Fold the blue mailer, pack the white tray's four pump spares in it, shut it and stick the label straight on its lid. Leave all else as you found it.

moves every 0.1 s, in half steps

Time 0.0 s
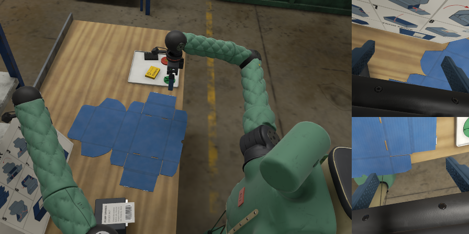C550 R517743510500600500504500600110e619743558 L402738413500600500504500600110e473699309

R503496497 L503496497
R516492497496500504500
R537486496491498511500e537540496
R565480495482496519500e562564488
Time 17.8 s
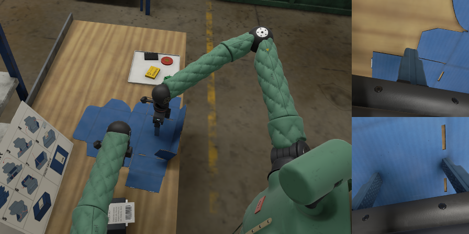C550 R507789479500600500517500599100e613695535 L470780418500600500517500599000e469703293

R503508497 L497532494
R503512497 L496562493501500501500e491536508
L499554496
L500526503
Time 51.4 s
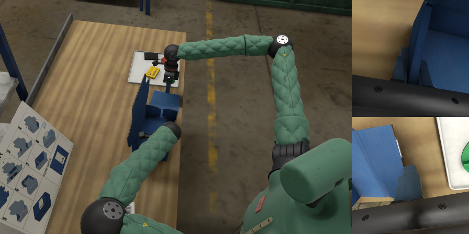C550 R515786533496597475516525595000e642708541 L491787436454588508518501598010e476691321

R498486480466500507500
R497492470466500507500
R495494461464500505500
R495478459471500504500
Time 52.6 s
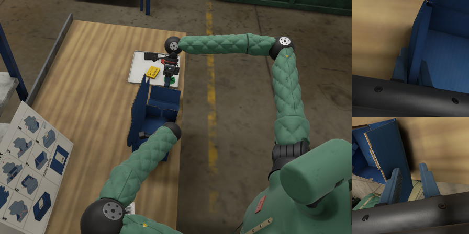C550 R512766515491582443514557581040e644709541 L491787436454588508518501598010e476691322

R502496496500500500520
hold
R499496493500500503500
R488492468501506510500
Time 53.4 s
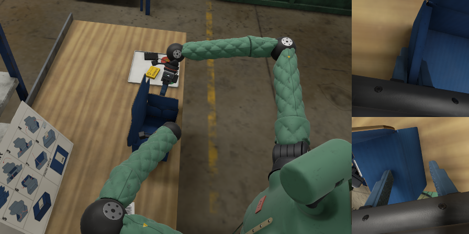C550 R507765503476581447514557581060e646710541 L491787436454588508518501598010e476691322

R476514443510514520488
R480524456517514519500
R481532466526514520481e492494500
R484534479533512519500e486482496
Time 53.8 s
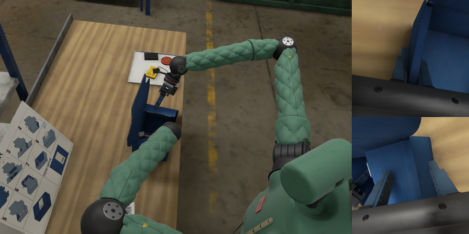C550 R501770492458582462515548586060e647709541 L491787436454588508518501598010e476691322

R489534491537510515477e482472495
R493530498536506510500e479468495
R497530500532504509496e471466491
R499530501530502503500e465462491
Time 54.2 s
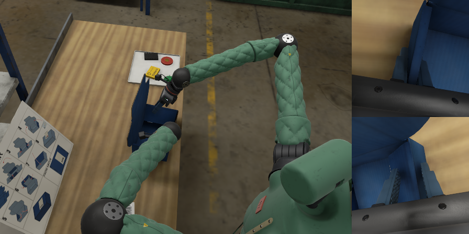C550 R500776491448584485516526595034e645703540 L491787436453588508518501598010e476691322

R500530503528502499496e459462491
R501526504526500496500e458464489
R501524504524500497495e458466489
R502512509521500497500e465474491
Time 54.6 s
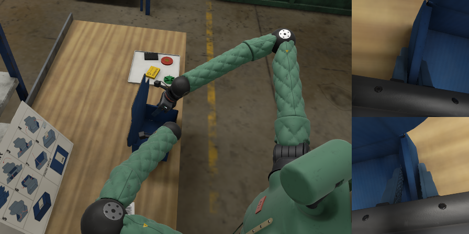C550 R499781492449586502516507598026e639696538 L491787436453588508518501598010e476691322

R504502507516500497500
R504500507509502498500
hold
hold
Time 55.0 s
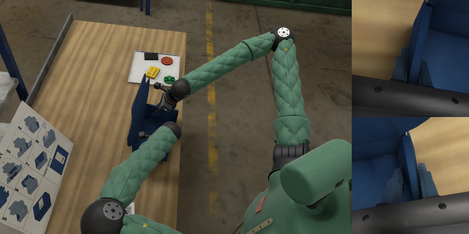C550 R500782493450586507516501599026e637694537 L491787436454588508518501598010e476691322

R502504511501500499490
R503508516501500499482
R502510514
hold
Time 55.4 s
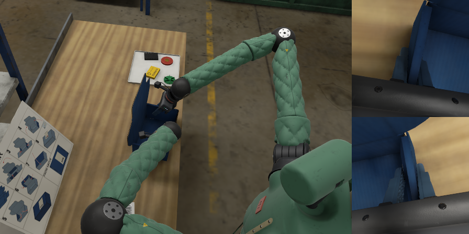C550 R500782493450586506516503599021e638695537 L491787437454588509518500598010e476691322

hold
R501512510
R502516511
R502524514
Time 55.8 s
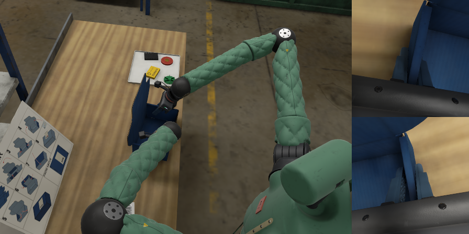C550 R500781494450586505516504599016e639696537 L491787437454588509518500598010e476691322

R502536514
R502550514
R502560514
R502570514
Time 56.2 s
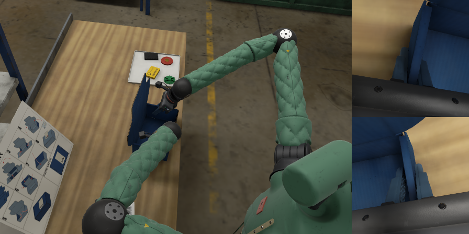C550 R500782494447585506516503599016e639697538 L491787437454588509518500598010e476692323

R499502501500500500500 L499500501500500500500
hold
hold
hold
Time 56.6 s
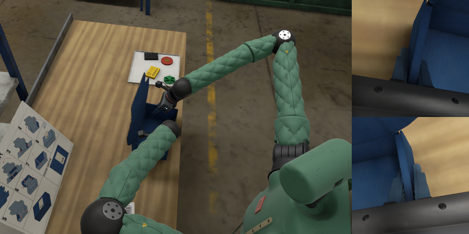C550 R499783495446584505517504599012e640698538 L491787437455589508518501598010e476692322

hold
R507512493505498493500 L502500496
R510528496508498488500
R509530498
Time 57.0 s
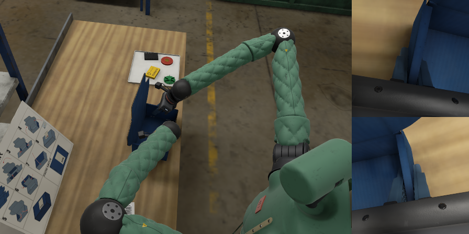C550 R500783495448585509516500599012e638695537 L491787437455589508518500598010e475692322

hold
R507524499499498493500
R506518497499498493500
hold
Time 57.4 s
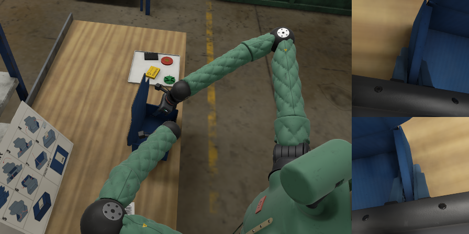C550 R500785495449586509517500599010e637695537 L491787437455589508518500598010e476692322

R503512497500498494506
R504498499
R504484499499498496497
R501478499500500497492
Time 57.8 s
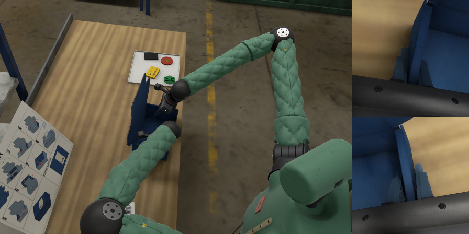C550 R500784495451587508516500599016e637694537 L491787437455589508519500598010e476691322

hold
hold
hold
R503502500500498500500
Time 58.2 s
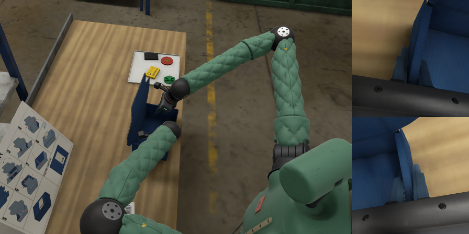C550 R500783495452587509517499599009e637693536 L491787437455589508518500598010e476691322

R504508504
R504518504
R504532504
R503540506
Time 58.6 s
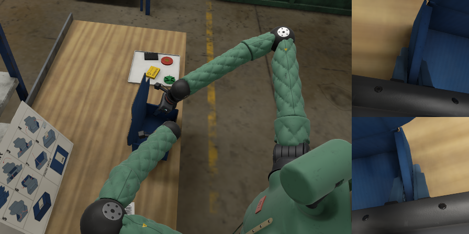C550 R501785495451587509516499599010e637694537 L491787437455589509518500598010e476692322

R503542506
R501538504
R501540504
R500538506
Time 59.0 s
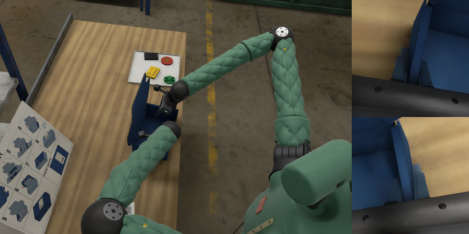C550 R501787495453588508516499599010e635693537 L491787437455589509518500598010e475692323

R500534506
R498516504
R497498500
R497494500
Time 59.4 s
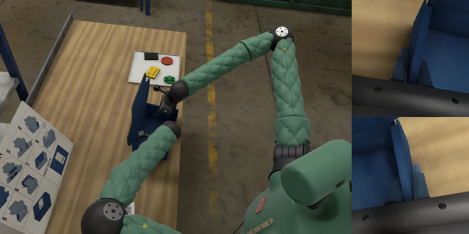C550 R501787495454589508517499599010e635693536 L491787437455589508518500598010e476692322

hold
hold
R500496497501498507514 L499500496500500503515
hold
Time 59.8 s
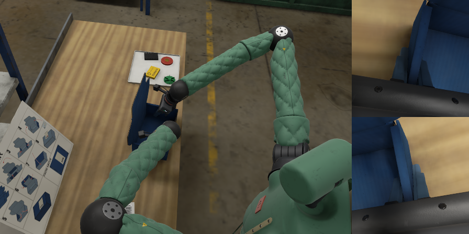C550 R501787495454588508516499599010e635693536 L491787437454589508518500598010e476691322

hold
hold
R501496499e500514506 L502498496
R511478498500500500500e510510505 L512480495501500499500
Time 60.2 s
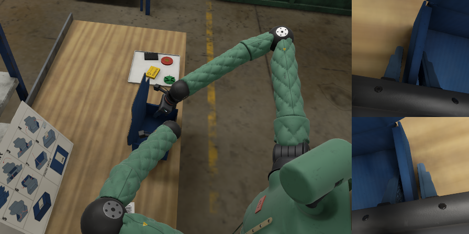C550 R501786495452588508516499599024e636694537 L491787437454588508518501598025e476691322

R523456496500500497500 L522458494502498496500
R530440492499500496500 L529442493502498496500
R530436492498500491500 L530438492500498494500e509476495
R532424493495500480500 L530424492497500481500
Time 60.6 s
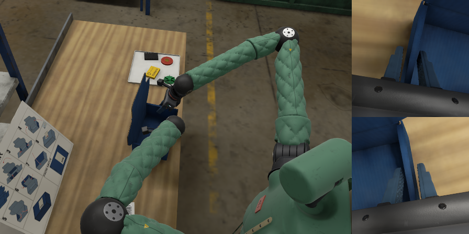C550 R506776494456589507516500599024e643694537 L496777436457590508517499599025e477686320

R531416499495504470500 L528414486494504473500
R523438522491528478500 L510424454502520485500
R519474551488554489500 L492442419511536501500e485500376
R519492566488566495500 L486452400515544508500e488508349
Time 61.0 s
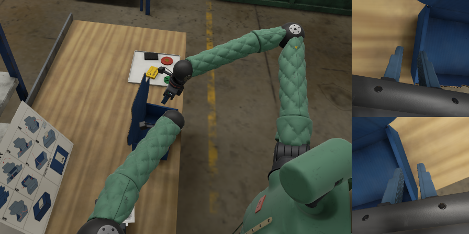C550 R511764500471595507536504593024e646687534 L498761427468594514531496595025e476683302

R520494568489566497500 L486452400515546511540e494518344
R519494569489568497500 L486452400515546511540e502528337
R518496568489568497540 L487454402515546508540e512538336
R516496566489568497540 L484454399516546509540e522548330
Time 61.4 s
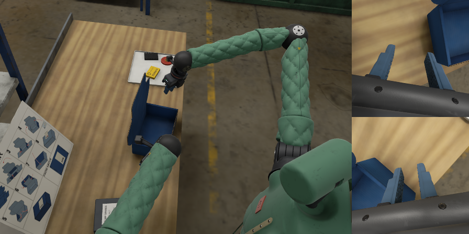C550 R515764515478597511576510564030e650689534 L495751406470588536561489578061e477687266

R514498563489568497540 L486452397515546511540e532554332
R512498559489570497540 L486450397515548511540e543560338
R513498556489568497525e483494499 L488452400515548511500e552566346
R514498557489568497500e483494499 L487452399516546509500e560572352
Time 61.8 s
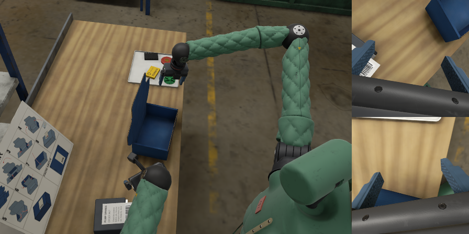C550 R517764528486598512598512518095e650688534 L492741384479581555585488550110e487699229

R514500557489566497500 L490454399514544509500e565572369
R515498570489566497500 L490452399515546511500e572570379
R517498582489566497500 L490454399516546509500e574568396
R518496586490566498500 L491456412514540509500
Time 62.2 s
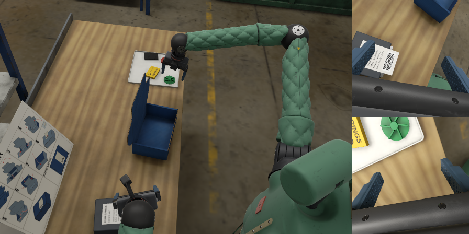C550 R520764541493599508596509473095e649688534 L490733365492573567597490522110e504714201

R518496586490564498500 L493464426511534506500
R514496576490558498500 L496474447507526505500
R512496562492548497500 L496484466505516503500
R510496544496534498500 L499492484
